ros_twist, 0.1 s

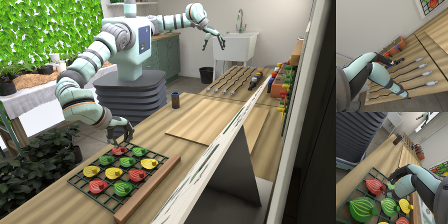R 209 -634 52, 0 3 -100, 48 88 3, 24, tips 13 21 104, 20 58 105, 5 57 105. L 467 -3 224, 0 0 -100, -100 0 0, 81, tips 13 10 103, 18 -89 104, 3 -90 105. Camera 500 -1109 412, -24 86 -45, 97 23 -7

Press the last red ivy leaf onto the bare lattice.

right_twist: {linear: {x: 0.046, y: 0.033, z: 0.146}, angular: {x: -0.06, y: -0.02, z: 0.00}}
right_gripper: {position: 0.040}
right_thumb: {thumb_x: 0.000, thumb_y: 0.000, thumb_z: 0.000}
right_index: {index_x: 0.000, index_y: 0.000, index_z: 0.000}
right_middle: {middle_x: 0.000, middle_y: 0.000, middle_z: 0.000}
left_twist: {linear: {x: 0.000, y: 0.000, z: 0.000}, angular: {x: 0.00, y: 0.00, z: 0.00}}
left_gripper: {position: 0.081}
left_thumb: {thumb_x: 0.000, thumb_y: 0.000, thumb_z: 0.000}
left_index: {index_x: 0.000, index_y: 0.000, index_z: 0.000}
left_middle: {middle_x: 0.000, middle_y: 0.000, middle_z: 0.000}
